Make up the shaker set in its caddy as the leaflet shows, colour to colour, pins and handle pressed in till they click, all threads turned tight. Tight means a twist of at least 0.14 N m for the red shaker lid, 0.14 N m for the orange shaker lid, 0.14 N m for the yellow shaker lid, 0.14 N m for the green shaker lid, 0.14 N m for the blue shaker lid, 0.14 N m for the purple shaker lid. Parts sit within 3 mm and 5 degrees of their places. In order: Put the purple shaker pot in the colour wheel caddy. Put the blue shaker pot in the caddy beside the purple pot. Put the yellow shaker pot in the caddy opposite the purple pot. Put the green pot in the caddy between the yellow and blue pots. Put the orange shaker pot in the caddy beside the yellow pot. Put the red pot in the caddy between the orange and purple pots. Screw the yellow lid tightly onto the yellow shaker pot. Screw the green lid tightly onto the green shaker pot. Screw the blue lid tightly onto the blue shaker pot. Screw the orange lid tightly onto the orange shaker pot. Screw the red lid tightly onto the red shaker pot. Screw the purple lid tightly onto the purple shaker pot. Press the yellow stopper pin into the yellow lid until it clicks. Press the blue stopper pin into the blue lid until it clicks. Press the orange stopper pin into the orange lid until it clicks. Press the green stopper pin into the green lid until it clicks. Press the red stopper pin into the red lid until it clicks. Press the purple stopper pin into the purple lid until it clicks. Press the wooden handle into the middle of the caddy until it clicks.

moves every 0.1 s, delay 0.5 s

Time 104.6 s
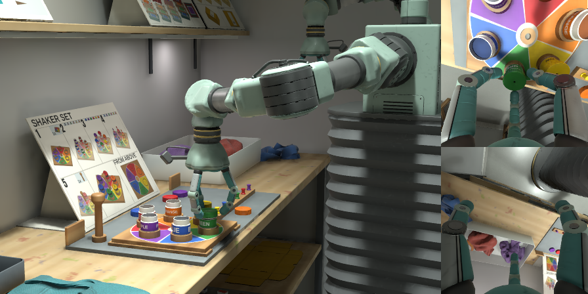C509 R577535773500600500451500413142t500418647i571541647m429541647e645457778 L495592597501600500442500582050t500533646i528484647m471484646e533522539

L501498500500429500500
L501498499500430500500
L501499499500430500500e499504502
L501499500500430500500
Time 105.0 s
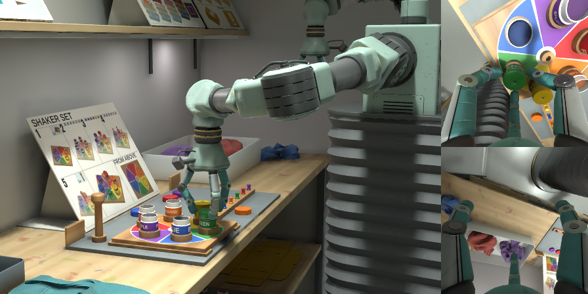C509 R577535773500600500451500413142t500418647i571541647m429541647e645457778 L495592597500600500401500512050t500533646i528484647m471484646e534523539

L501499500500430500500
L502499500500429500500
L502499500500431500500
L502499500500441500500
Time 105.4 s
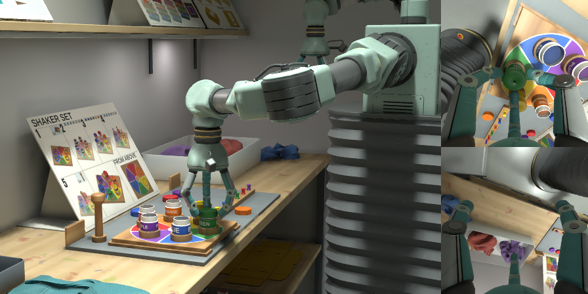C509 R577535773500600500451500413142t500418647i571541647m429541647e645457778 L495592597500600500425500434050t500533646i528484647m471484646e534524539

L501498500500455500500
L501499499500473500500
L501498499500487500500
hold
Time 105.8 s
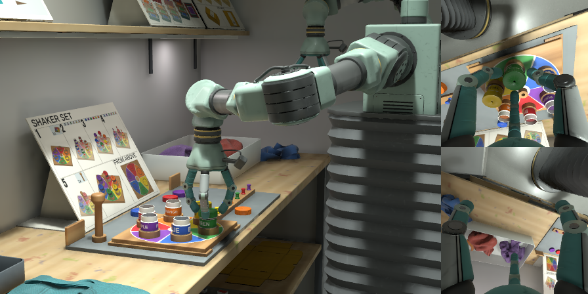C509 R577535773500600500451500413142t500418647i571541647m429541647e645457778 L495592597500600500498500400050t500533646i528484647m471484646e534525539

L501498500
hold
Lt500496500i496502500m503502500
L501499500500501500500i495502500m508505500
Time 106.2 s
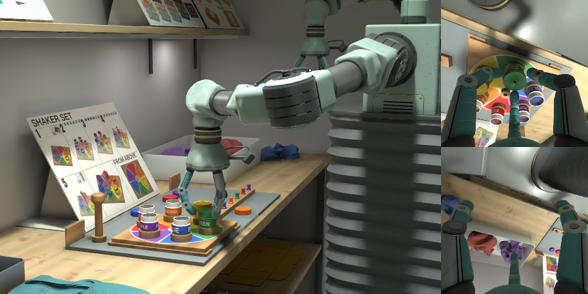C509 R577535773500600500451500413142t500418647i571541647m429541647e645457778 L495592597500600500554500416050t500533646i528484647m471484646e535527539

L501499500500502500500t500496500i495502500m504502500
L502499500500503500500t500496500i495503500m504502500
L502499500500504500500t500496500i496503500m501500500
L502499500500504500500t500495498i493504497m508504497
L501499500500505500500t500485493i480512489m521512489
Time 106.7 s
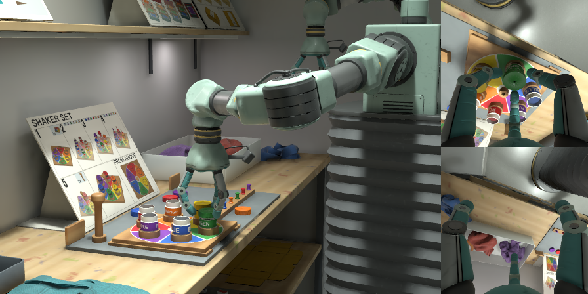C509 R577535773500600500451500413142t500418647i571541647m429541647e645457778 L495592597500600500557500418049t500532646i528484647m472484646e535527539

L501502500500510500500t500476488i470518480m532518480
L502504500500520501500t500476488
L503505500500538500500t500475488i469516481m532519479
L503503500500554500500t500474487i468516480m532520479
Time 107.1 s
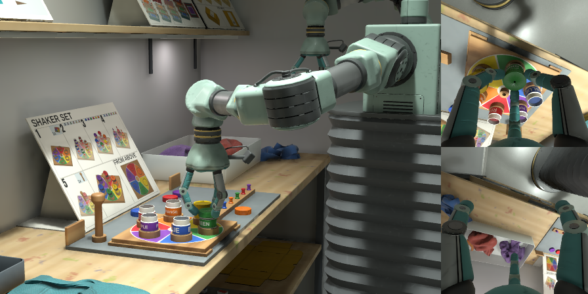C509 R577535773500600500451500413142t500418647i571541647m429541647e645457778 L495592597500600500554500416039t500528647i523486647m476486647e534527539

L502503500500566500500m532520478
L502503500500570500500m533520478
L502503500500572500500
L501503500500572499500
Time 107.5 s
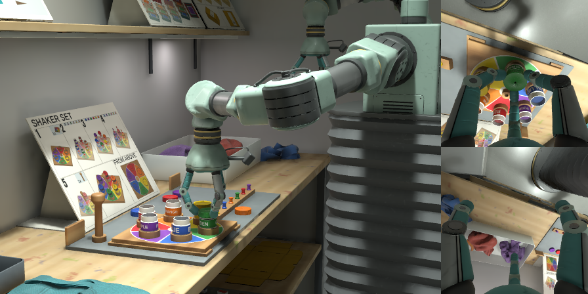C509 R577535773500600500451500413142t500418647i571541647m429541647e645457778 L495593597500600500545500411035t500526645i522489645m478487645e534527539

L501503500500572499500
L501503500500572499500
L502503500500572500500
L502503501500572500500
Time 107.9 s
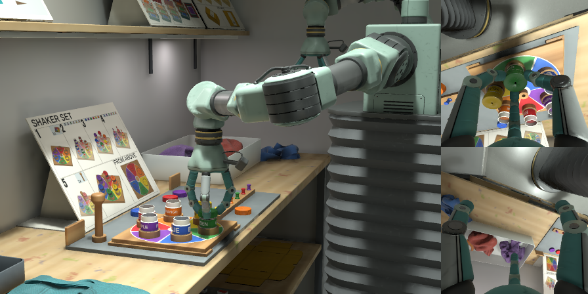C509 R577535773500600500451500413142t500418647i571541647m429541647e645457778 L495593597499600500478500403035t500526645i520487645m478487645e534525539

L502503501500571500500
L502504501500571500500
L502506501500572500500
L503508501500572500500m531521479
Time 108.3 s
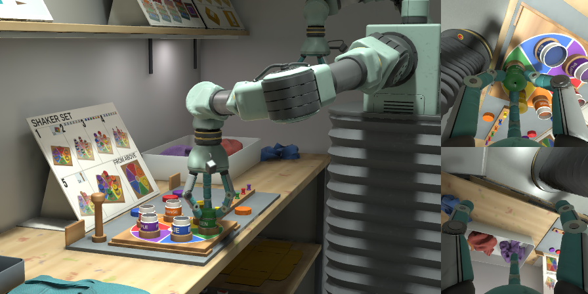C509 R577535773500600500451500413142t500418647i571541647m429541647e645457778 L495593597500600500412500452035t500526645i521488645m478487645e534524539

L503509501500572500500
L503510501500570500500
L503510501500562499500i469519479m532519479
L504510500500552499500
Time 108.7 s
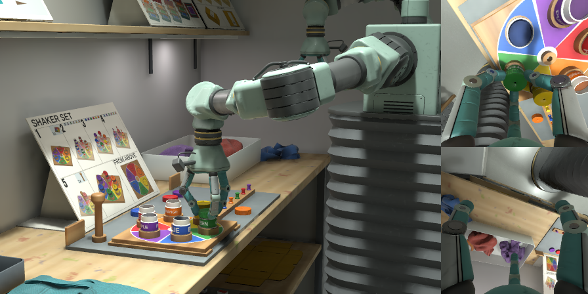C509 R577535773500600500451500413142t500418647i571541647m429541647e645457778 L495593597500600500406500533034t500526645i521488645m479487645e533523539

L503510500500541499500
L503510499500534499500
L503510499500531498500
L503510499500530498500
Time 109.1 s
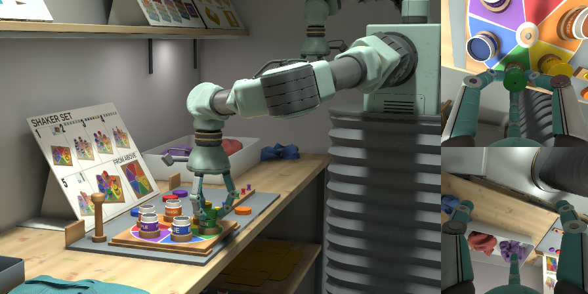C509 R577535773500600500451500413142t500418647i571541647m429541647e645457778 L495594597499600500461500592034t500526645i521487645m479487645e533522539

L502510499500530499500
L502510499500528499500
L502510498500523499500
L502510498500517499500
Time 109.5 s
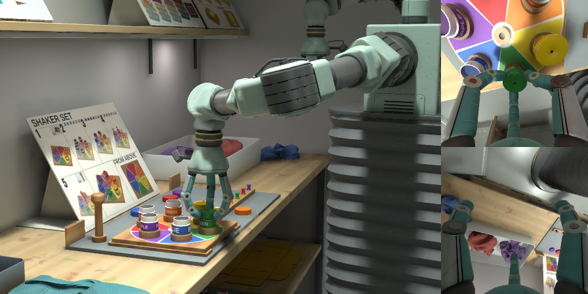C509 R577535774500600500450500413142t500418647i571541647m429541647e645457778 L495594597499600500514501599034t500526645i521487645m479487645e533522539

L502510498500513499500
L502510498500511499500
L502510498500510499500
L501510498500510499500
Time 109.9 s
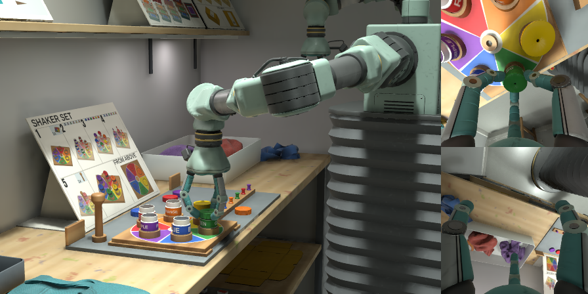C509 R577535774500600500450500413142t500418647i571541647m429541647e645457778 L495594597499600500543501590034t500526645i520487645m478487645e533522539

L501510498500510499500
L501510498500510499500
L501510498500510500500
L501510498499510500500
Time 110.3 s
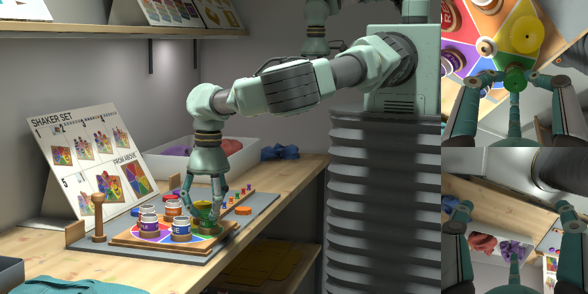C509 R577535774500600500451500413142t500418647i571541647m429541647e645457778 L495594597499600500561500579034t500526645i520487645m478488645e533521539

L501510498499510500500
L501510499500511499500
L501510499500517499500
L500510499500523499500
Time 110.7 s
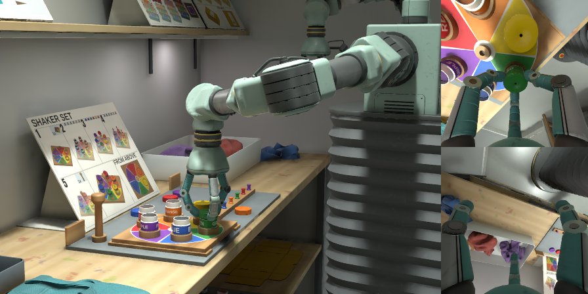C509 R577535774500600500451500413142t500418647i571541647m429541647e645457778 L495594597500600500570500572034t500526645i520487644m478488645e533521539

L500510499500527499500
L500510499500529500500
L500510499500529500500
L500510499500530500500
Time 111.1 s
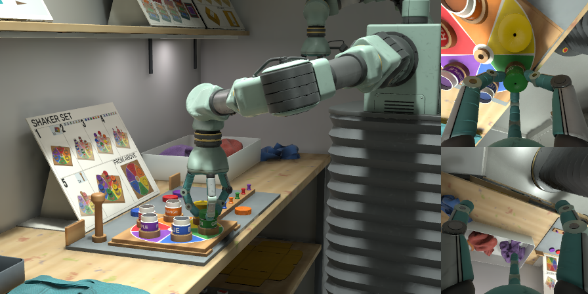C509 R577535774500600500451500413142t500418647i571541647m429541647e645457778 L495594597499600500577501563034t500526645i520487644m478488645e533521539

L499510500500530499500
L499510500500528499500
L499510500500520500500
hold
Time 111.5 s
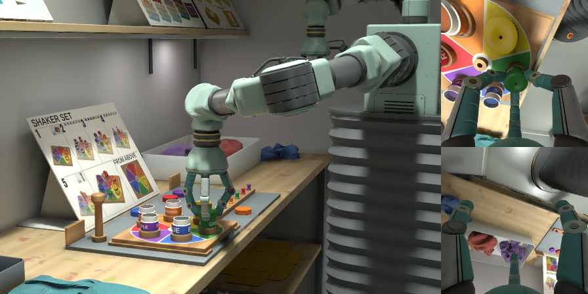C509 R577535774500600500451500413142t500418647i571541647m429541647e645457778 L494594597500600500592500540034t500526645i519487644m478488645e533522539

L500510500500504500500
hold
hold
L501506498500498500500
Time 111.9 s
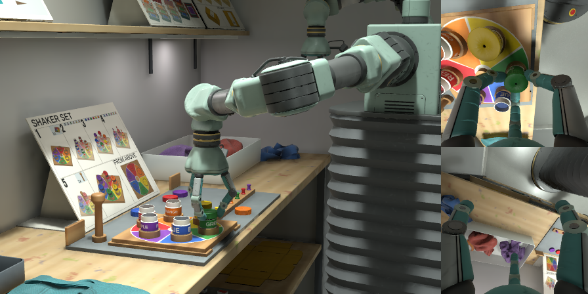C509 R577535774500600500451500413142t500418647i571541647m429541647e645457778 L494594597500600500600500507034t500527645i519487644m477489645e532522540

L503502498500496500500
L503502498500496500500
hold
hold
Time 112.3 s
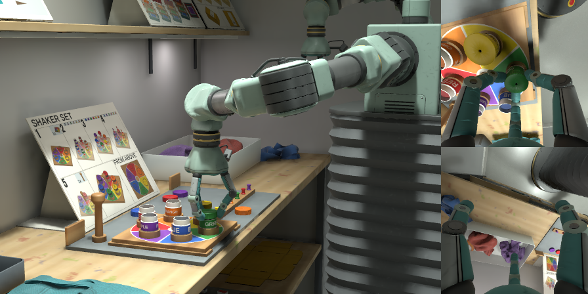C509 R577535774500600500451500413142t500418647i571541647m429541647e645457778 L494594598500600500600500498034t500527645i518487644m477490645e532522540

hold
hold
L501501500500498500500t500479491i476514486m525515486
L501500500t500493498i491505497m509506497
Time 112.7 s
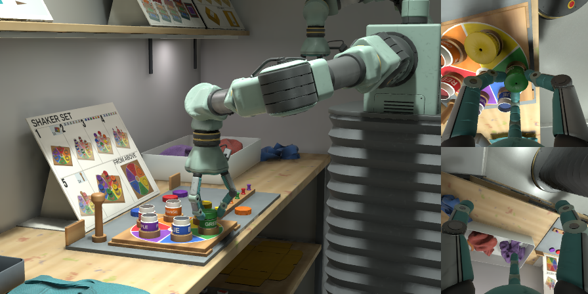C509 R577535774500600500450500413142t500418647i571541647m429541647e645457778 L494594597500600500600500501034t500527645i519488644m477489645e532521540

L501499500t500501500i500499500m499500500
L501499500500499500500t500502500i501499500m499499500
Lt500503500i502498500m498499500
L501498500t500503500i503498500m497498500
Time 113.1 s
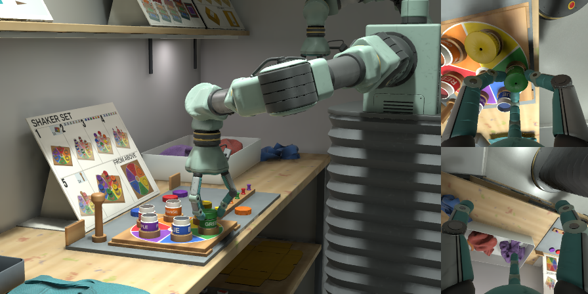C509 R577535773500600500450500413142t500418647i571541647m429541647e645457778 L494594597500600500600500502034t500527645i519488644m478488645e532521540

L501492501500499500500t500503500
L500484502500497500500i504498500m497498500
L496479506500488500500i505498501m497498501
L491478511500476500500t500501501i505498501m497497501
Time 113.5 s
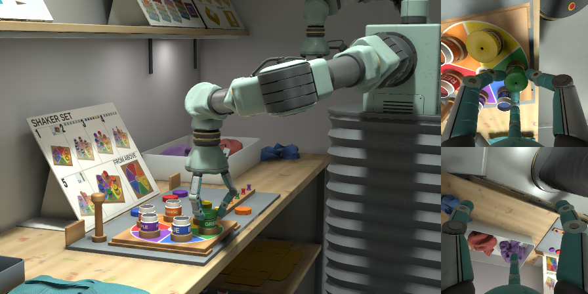C509 R577535773500600500451500413142t500418647i571541647m429541647e645457778 L494593597500600500600500503039t500530646i521487645m476487645e532521540

L483481520500459500500t500501501
L477485528500446500500i503499501
L471491535500437500500t500501500
L469495538500434500500
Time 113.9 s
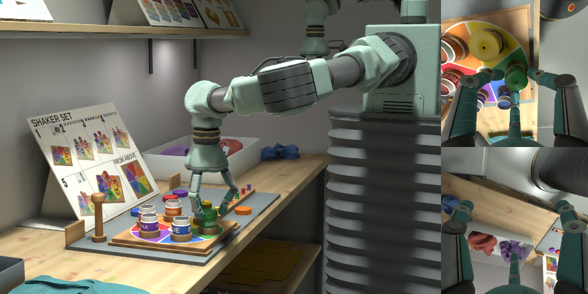C509 R577535773500600500451500413142t500418647i571541647m429541647e645457778 L494592598500600500600500505046t500533646i524485645m473486646e532521540

L467498539500433501500
L467500539500433501500
L467503539500432501500e473518548
L468504539500432500500e474509548
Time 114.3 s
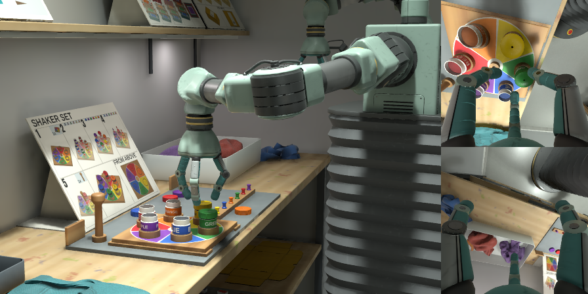C509 R577535773500600500450500413142t500418647i571541647m429541647e645457778 L489585603500600500590500544052t500534647i529483646m470483646e527524544

L468505539500433500500e475500547
L467506538499433501500e476495548
L467507538499433501500e479494548
L468509537499432501500e482497550
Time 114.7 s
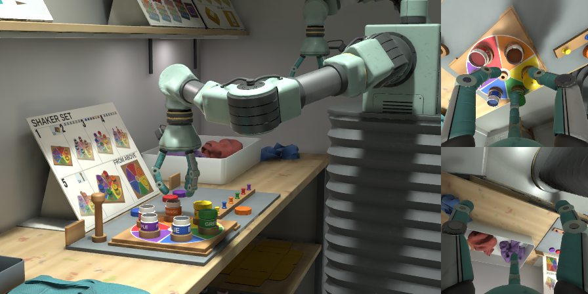C509 R577535773500600500451500413142t500418647i571541647m429541647e645457778 L477585616500600500532500595054t500535647i530483647m470483646e517533559

L472509534500432501500e486499547
L475511530500432501500e489499544
L480512523500433501500e492502538
L484512518500433501500e495503532
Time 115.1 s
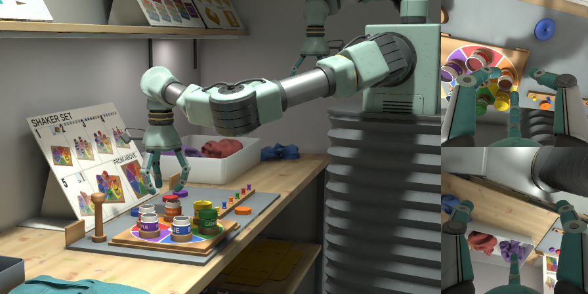C509 R577535773500600500451500413142t500418647i571541647m429541647e645457778 L466587630501600500454500589054t500535647i530483647m470483646e509534574

L490511512500435501500e498505524
L495510507500438501500e499506517
L498508503500451501500e500506511
L500506501500465500500e500503507
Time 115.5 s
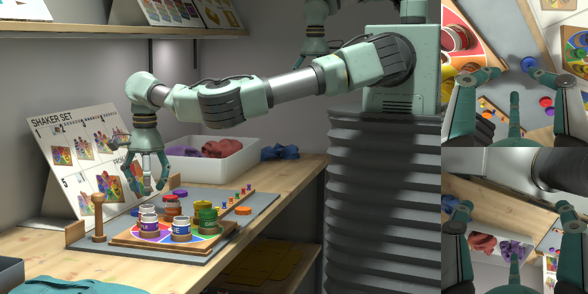C509 R577535773500600500451500413142t500418647i571541647m429541647e645457778 L455590642501600500404501529054t500535647i530483647m470483646e503533590

L500502500500481500500
hold
hold
hold
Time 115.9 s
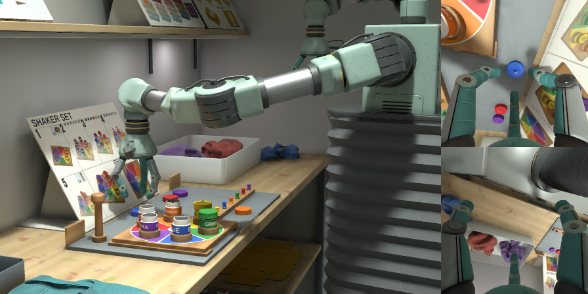C509 R577535773500600500451500413142t500418647i571541647m429541647e645457778 L450595647501600500411501454054t500535647i530483647m470483646e502534599

L502505500
L501513500
L501520500
L501521499
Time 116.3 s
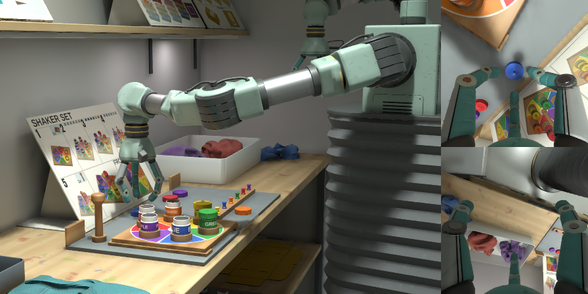C509 R577535773500600500451500413142t500418647i571541647m429541647e645457778 L450597648500600500431500428054t500535647i530483647m470483646e502535600

L501517499
L501512499500500501500
hold
L502502499
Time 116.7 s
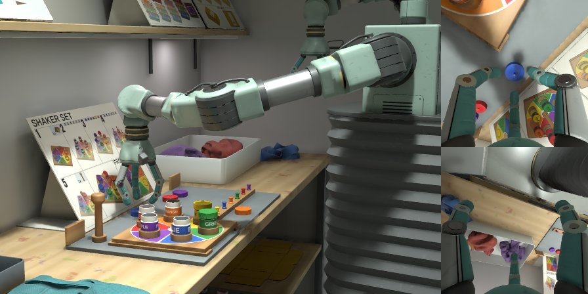C509 R577535773500600500451500413142t500418647i571541647m429541647e645457778 L450598648500600500431500428054t500535647i530483647m470483646e502536600

hold
hold
hold
Lt500496500i496502500m503502500
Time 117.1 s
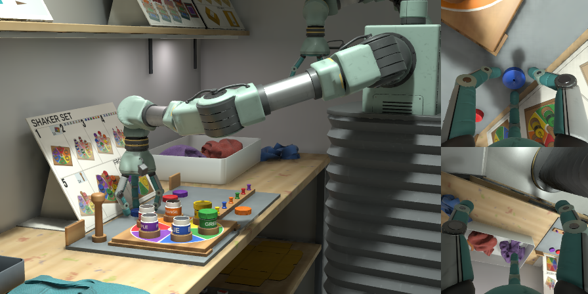C509 R577535773500600500451500413142t500418647i571541647m429541647e645457778 L450605648500600500431500428054t500535647i530483647m470483646e503539601

Lt500488500i490506500m510506500
Lt500488500i489506500m510506500
Lt500498499i496502499m503502499
Lt500495497i492505496m508505496
Lt500490495i486508493m514508493
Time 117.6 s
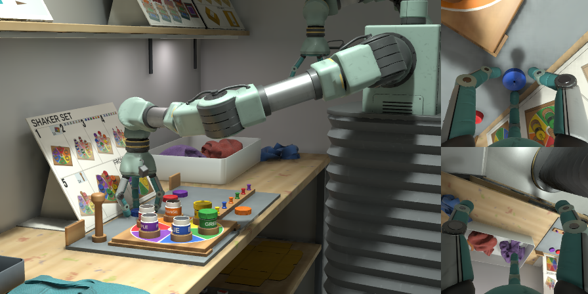C509 R577535773500600500451500413142t500418647i571541647m429541647e645457778 L450606648500600500431500428053t500535647i530483647m470483646e503540601

L501497500t500487496i484509493m516509493
L501490499500499500500m516508493
L502481497500496500500
L506468489500489500500
